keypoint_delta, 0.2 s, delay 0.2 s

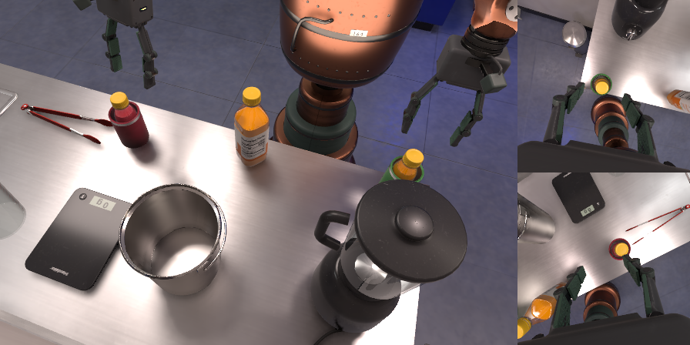R -268 557 606, -13 97 -20, -85 -1 53, 85. L 360 560 453, -6 98 -17, -94 0 33, 85. Camera 807, 2 85 53, 100 -2 0

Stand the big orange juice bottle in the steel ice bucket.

R614482501492487471483487455 L500500500500500500500500500
